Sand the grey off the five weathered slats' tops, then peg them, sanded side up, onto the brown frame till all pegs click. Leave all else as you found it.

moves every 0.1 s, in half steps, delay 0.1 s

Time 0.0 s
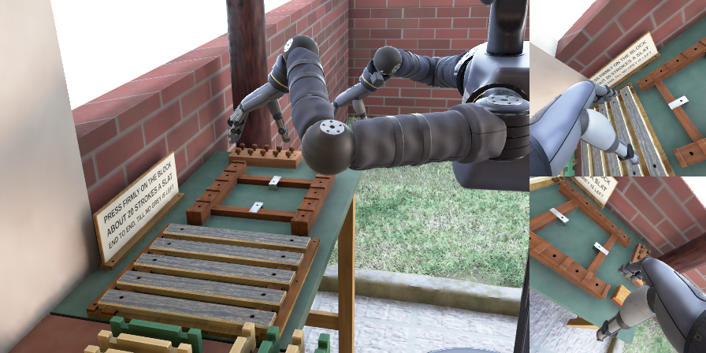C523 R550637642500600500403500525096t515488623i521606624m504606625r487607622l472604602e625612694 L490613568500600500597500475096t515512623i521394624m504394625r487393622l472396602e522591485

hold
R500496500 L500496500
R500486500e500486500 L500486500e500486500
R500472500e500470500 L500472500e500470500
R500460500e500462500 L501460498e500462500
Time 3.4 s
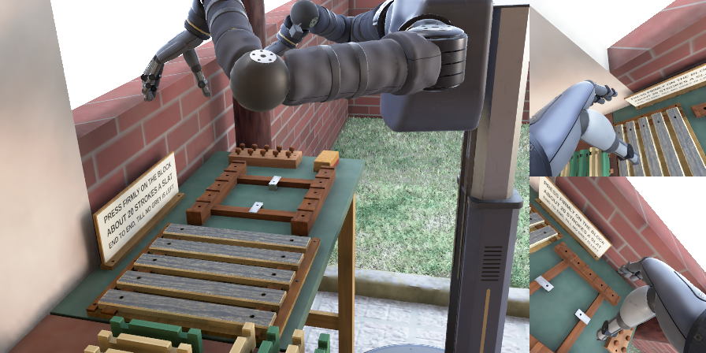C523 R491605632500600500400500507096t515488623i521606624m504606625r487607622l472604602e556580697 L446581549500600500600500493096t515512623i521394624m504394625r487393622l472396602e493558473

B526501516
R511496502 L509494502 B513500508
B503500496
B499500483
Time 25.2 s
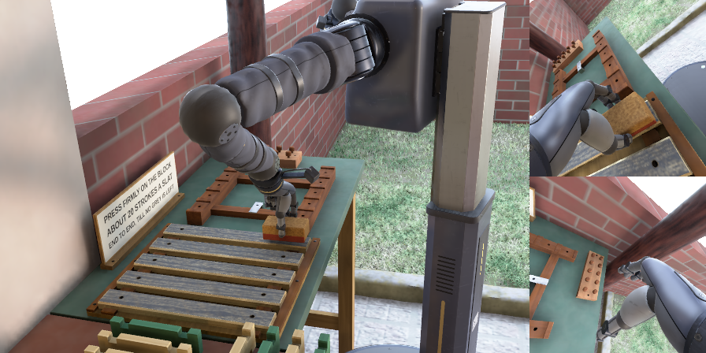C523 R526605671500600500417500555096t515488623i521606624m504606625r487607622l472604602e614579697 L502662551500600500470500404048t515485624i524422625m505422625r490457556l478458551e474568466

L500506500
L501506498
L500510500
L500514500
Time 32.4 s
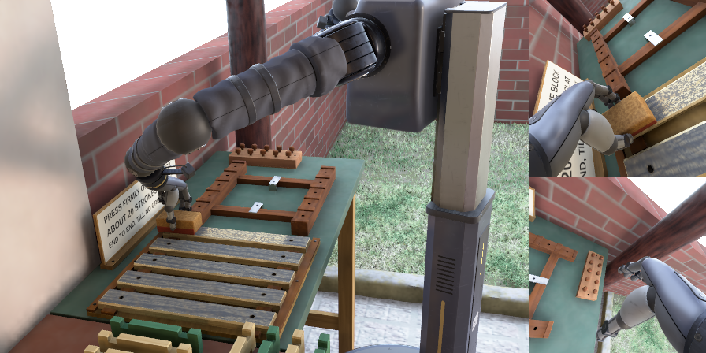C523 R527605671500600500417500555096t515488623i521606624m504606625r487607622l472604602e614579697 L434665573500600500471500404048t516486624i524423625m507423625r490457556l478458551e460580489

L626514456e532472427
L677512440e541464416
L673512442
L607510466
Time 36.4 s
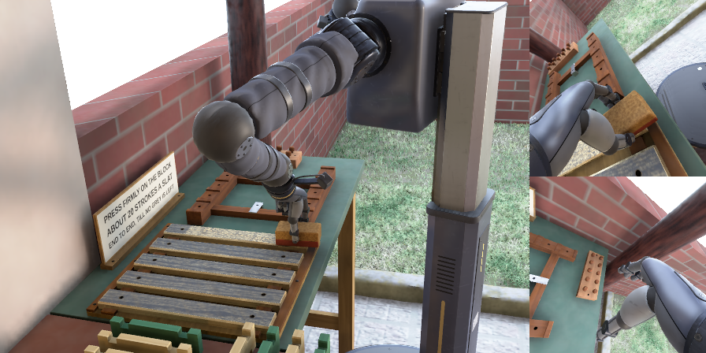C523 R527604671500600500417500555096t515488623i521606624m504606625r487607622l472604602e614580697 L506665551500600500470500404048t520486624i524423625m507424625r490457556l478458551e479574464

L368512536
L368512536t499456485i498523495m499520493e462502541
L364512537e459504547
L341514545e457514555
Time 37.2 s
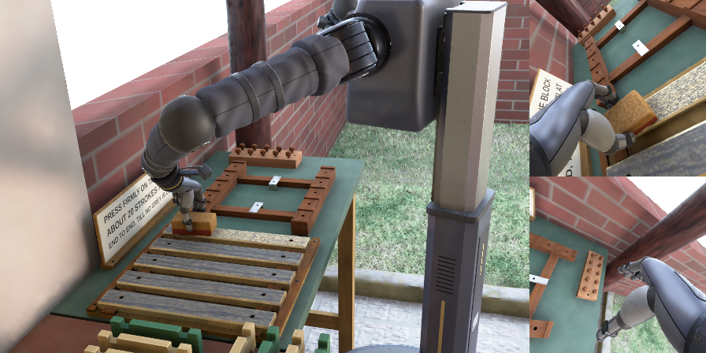C523 R527605671500600500417500555096t515488623i521606624m504606625r487607622l472604602e614579697 L442665571500600500470500404048t521486624i524422625m506424625r490457556l478458551e462577485

L526514488
L627514455
L680514440e544472416
L694512436e545468425
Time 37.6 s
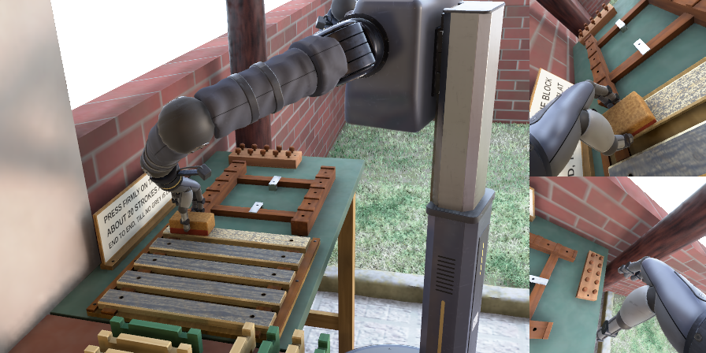C523 R526605672500600500417500555096t515488623i521606624m504606625r487607622l472604602e614580697 L450665568499600500471500404048t516486624i523423625m506423625r490457556l478458551e462578484

L675512443
L647512453
L633512457
L630510457
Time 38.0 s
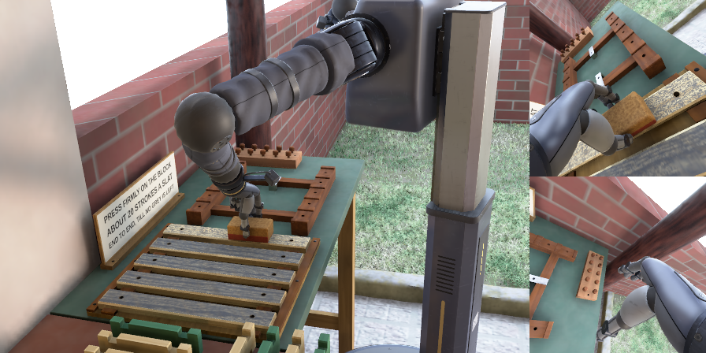C523 R526605672500600500417500555096t515488623i521606624m504606625r487607622l472604602e614580697 L485665557499600500470500404048t516485624i523423625m506423625r490457556l478458551e471572470

L630510457
L628510458
L594510468
L500510497
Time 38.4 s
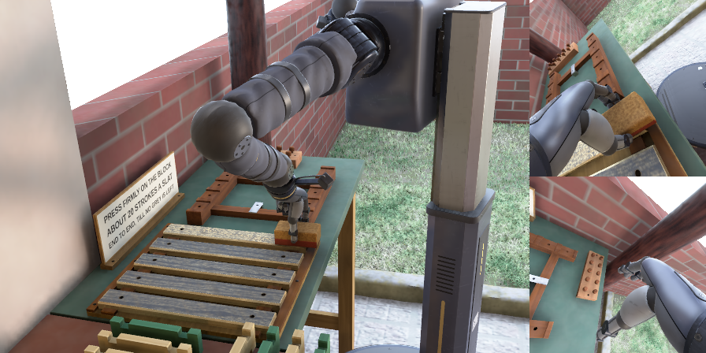C523 R527605671500600500417500555096t515488623i521606624m504606625r487607622l472604602e614580697 L512665549499600500470500405048t516485624i523423625m506423625r490457556l478458551e478574464

L416510523
L376512535
L369512537t500456485
L368512536
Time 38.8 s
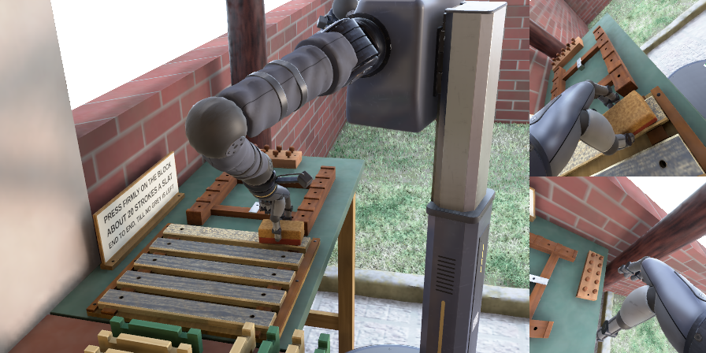C523 R527605671500600500417500555096t515488623i521606624m504606625r487607622l472604602e614579697 L496665554500600500470500404048t519486624i524422625m506424625r490457556l478458551e476573466

L368512536
L351512540
L325514549
L311514555
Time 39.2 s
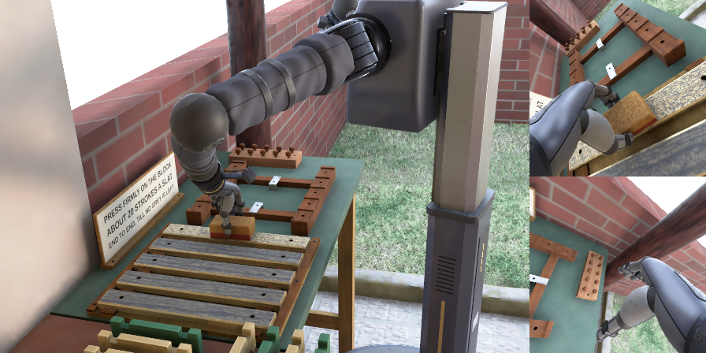C523 R527604671500600500417500555096t515488623i521606624m504606625r487607622l472604602e614580697 L465665563500600500470500404048t518486624i524422625m506423625r490457556l478458551e468574474

L318514553
L353516544
L473514506e493506517
L597514465e523476443
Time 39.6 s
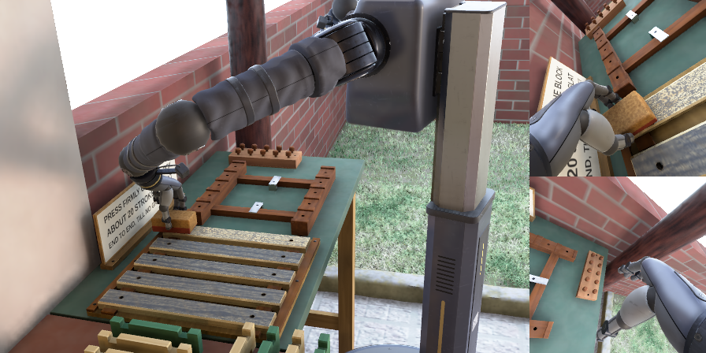C523 R527605672500600500417500555096t515488623i521606624m504606625r487607622l472604602e614580697 L433665574500600500471500404048t518486624i524423625m506423625r490457556l478458551e459581492

L668514442e541468414
L693512435
L685512441
L657512451
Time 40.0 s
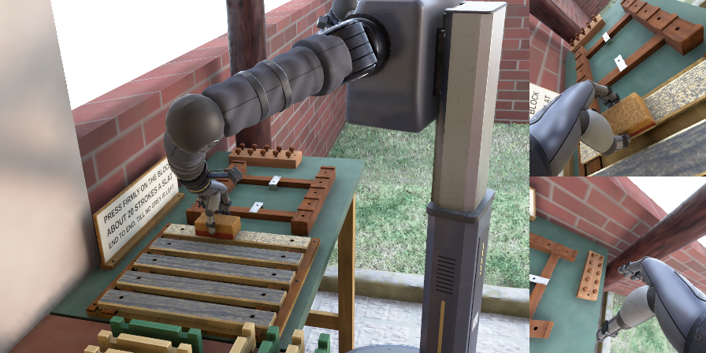C523 R527604671500600500417500555096t515488623i521606624m504606625r487607622l472604602e614580697 L467665562499600500471500404048t513485624i524423625m506422625r490457556l478458551e466575477

L636512457
L630510457t508456486m499523493
L632510456
L629510456
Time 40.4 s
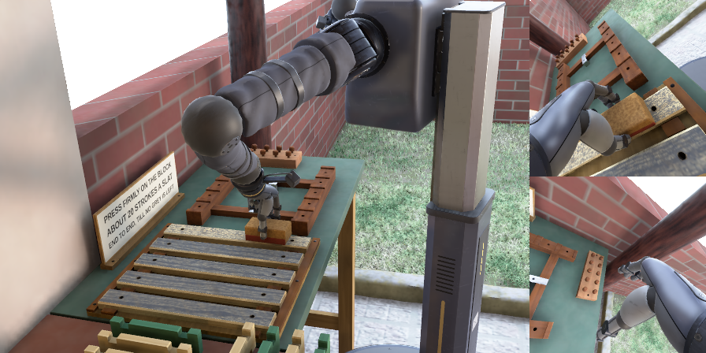C523 R526605672500600500417500555096t515488623i521606624m504606625r487607622l472604602e614580697 L496665554499600500470500404048t513485624i524423625m506422625r490457556l478458551e475573467

L618510460
L540510485
L441510515
L384512532
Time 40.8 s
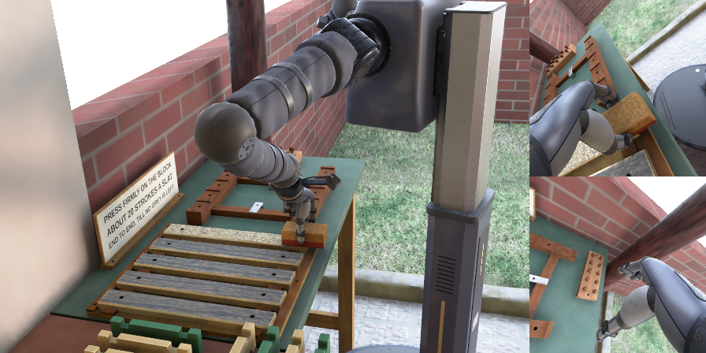C523 R527604671500600500417500555096t515488623i521606624m504606625r487607622l472604602e614580697 L511665549500600500470500404048t517486624i524422625m505423625r490457556l478458551e479575463

L369512537
L365512539e459494538
L364512537e459500544
L366512534e469512539
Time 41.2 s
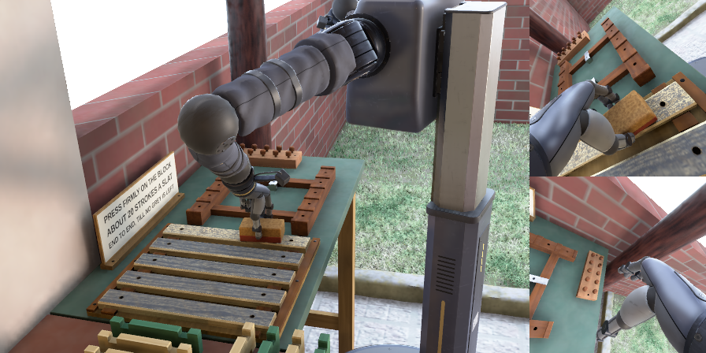C523 R527605671500600500417500555096t515488623i521606624m504606625r487607622l472604602e614580697 L484665558500600500470500404048t520486624i523422625m505424625r490457556l478458551e473573469

L409510524t499455485
L462510510
hold
hold
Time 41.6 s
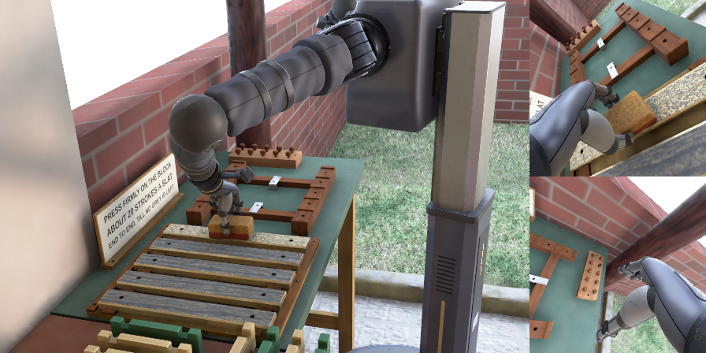C523 R527605671500600500417500555096t515488623i521606624m504606625r487607622l472604602e614580697 L469665562500600500470500404048t519486624i523423625m505424625r490457556l478458551e468574474

L418514521
L340514543
L319516552
L333516551
